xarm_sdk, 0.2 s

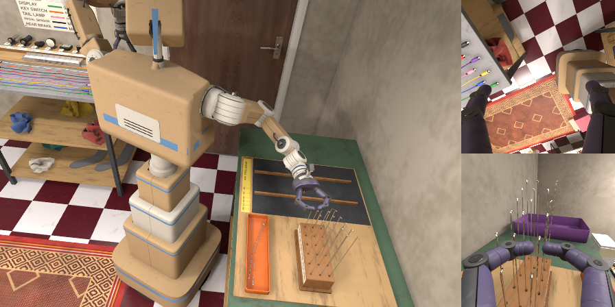R -77 -675 226, -80 -60 0, -60 80 0, 9, tips 0 -13 130, 0 13 131. L 348 468 244, 0 0 -100, -1 -100 0, 126, tips 0 75 146, 0 -74 147. Base. Camera -798 -649 1030, 68 28 -68, 46 -88 9
right.set_servo_cartesian([-76.6, -674.9, 226.2, -56.1, -89.8, 93.1])
right.set_gripper_position(63)
right.move_thumb(0.0, -13.3, 129.8)
right.move_index(0.0, 12.6, 130.6)
left.set_servo_cartesian([347.9, 468.5, 244.0, 180.0, 0.0, -0.4])
left.set_gripper_position(850)
left.move_thumb(0.0, 74.5, 146.0)
left.move_index(0.0, -74.1, 146.5)
base.move(0.0, 0.0, 0.0)

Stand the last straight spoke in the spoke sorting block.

right.set_servo_cartesian([-64.5, -667.3, 232.8, -132.7, -89.8, 169.4])
right.set_gripper_position(67)
right.move_thumb(0.0, -12.8, 129.7)
right.move_index(0.0, 13.2, 130.5)
left.set_servo_cartesian([347.8, 468.0, 244.2, 180.0, 0.0, -0.4])
base.move(0.0, -0.1, 0.0)
